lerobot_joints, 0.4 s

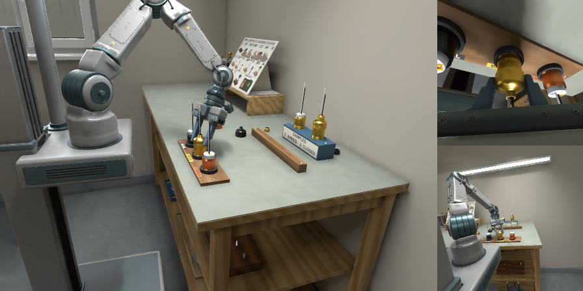R joints -43 42 -52 121 15 55 -54, 393 -54 72, -41 -29 -87, 58 -81 0, 46. Torso joints 550. Base. Camera 215 -931 432, 25 89 -39, 97 -26 2
{"j1.pos": -43.2, "j2.pos": 42.2, "j3.pos": -52.5, "j4.pos": 121.3, "j5.pos": 15.1, "j6.pos": 55.0, "j7.pos": -54.4, "grip.pos": 42, "t1.pos": 550.4, "forward.pos": 0.0, "left.pos": 0.0, "turn_left.pos": 0.0}

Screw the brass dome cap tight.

{"j1.pos": -36.9, "j2.pos": 45.9, "j3.pos": -53.3, "j4.pos": 117.4, "j5.pos": 25.1, "j6.pos": 64.4, "j7.pos": -43.7, "grip.pos": 33, "t1.pos": 551.1, "forward.pos": 0.0, "left.pos": 0.0, "turn_left.pos": 0.0}
